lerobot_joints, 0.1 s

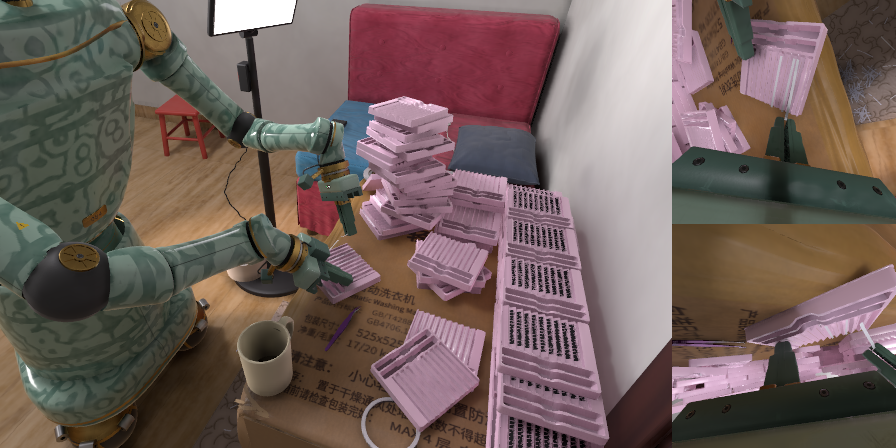R joints 87 5 -101 74 25 -50 89, 669 99 29, 66 41 -63, -53 85 0, 0. L joints 44 29 -19 99 71 -93 102, 636 228 51, 39 -32 -86, -68 53 -50, 3. Torso joints 74. Camera 843 -445 606, -27 75 -61, 94 34 0
{"right_j1.pos": 86.6, "right_j2.pos": 5.0, "right_j3.pos": -101.2, "right_j4.pos": 73.9, "right_j5.pos": 25.2, "right_j6.pos": -49.6, "right_j7.pos": 88.5, "right_grip.pos": 0, "left_j1.pos": 44.2, "left_j2.pos": 29.1, "left_j3.pos": -19.2, "left_j4.pos": 99.4, "left_j5.pos": 71.0, "left_j6.pos": -93.4, "left_j7.pos": 102.5, "left_grip.pos": 3, "t1.pos": 73.7}

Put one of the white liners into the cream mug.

{"right_j1.pos": 86.5, "right_j2.pos": 4.6, "right_j3.pos": -101.5, "right_j4.pos": 73.1, "right_j5.pos": 25.6, "right_j6.pos": -49.1, "right_j7.pos": 88.2, "right_grip.pos": 0, "left_j1.pos": 47.9, "left_j2.pos": 28.4, "left_j3.pos": -20.5, "left_j4.pos": 99.9, "left_j5.pos": 72.8, "left_j6.pos": -97.3, "left_j7.pos": 105.9, "left_grip.pos": 5, "t1.pos": 73.3}
